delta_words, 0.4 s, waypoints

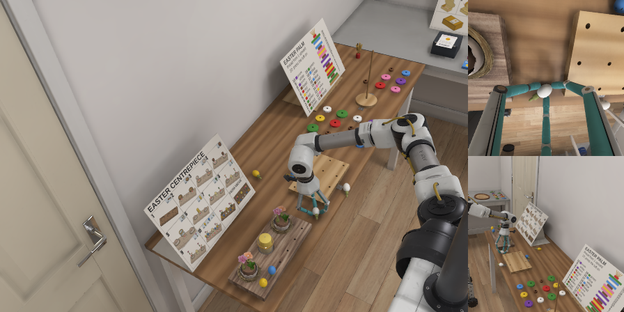R 173 1371 1053, 20 98 3, 86 -19 48, 27, tips 0 -20 200, 17 10 200, -17 11 200. Base. Camera 1388, -7 70 71, 100 10 0

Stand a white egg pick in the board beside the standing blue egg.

R up 4 near 1 close 16t500506498i491494497m509494497 B500500500
